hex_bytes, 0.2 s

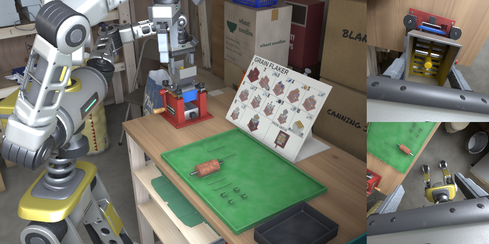R -50 310 968, 0 100 0, -18 0 -98, 110. L -34 594 1581, 0 100 0, -87 0 -50, 80. Base. Camera 817, -2 48 88, 100 5 0

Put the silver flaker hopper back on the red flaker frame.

8008008008008008000008008008007FE80280E5E3800800800
